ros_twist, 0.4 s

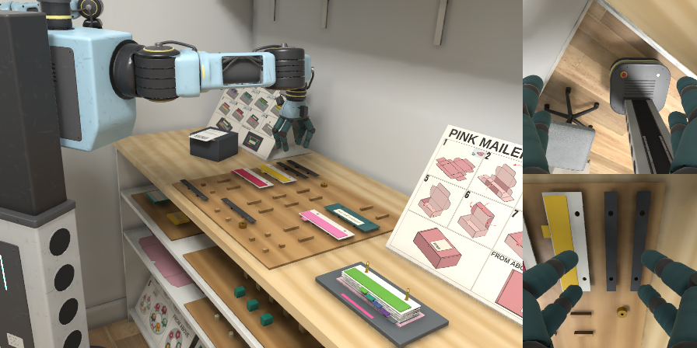R 564 -359 97, -1 0 -100, 82 -57 -1, 54, tips 19 -35 131, 19 35 131, -19 35 131, -19 -35 131. L 415 223 237, 0 0 -100, 0 -100 0, 112, tips 19 66 131, 19 -66 131, -19 -66 131, -19 66 131. Base. Camera -759 -801 538, 86 35 -36, 39 -92 4

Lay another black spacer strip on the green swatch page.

right_twist: {linear: {x: 0.000, y: 0.002, z: -0.020}, angular: {x: 0.00, y: 0.00, z: 0.00}}
right_gripper: {position: 0.054}
right_thumb: {thumb_x: 0.000, thumb_y: 0.000, thumb_z: 0.000}
right_index: {index_x: 0.000, index_y: 0.000, index_z: 0.000}
right_middle: {middle_x: 0.000, middle_y: 0.000, middle_z: 0.000}
right_ring: {ring_x: 0.000, ring_y: 0.000, ring_z: 0.000}
left_twist: {linear: {x: 0.000, y: 0.000, z: 0.000}, angular: {x: 0.00, y: 0.00, z: 0.00}}
left_gripper: {position: 0.112}
left_thumb: {thumb_x: 0.000, thumb_y: 0.000, thumb_z: 0.000}
left_index: {index_x: 0.000, index_y: 0.000, index_z: 0.000}
left_middle: {middle_x: 0.000, middle_y: 0.000, middle_z: 0.000}
left_ring: {ring_x: 0.000, ring_y: 0.000, ring_z: 0.000}
cmd_vel: {linear: {x: 0.000, y: 0.000}, angular: {z: 0.000}}
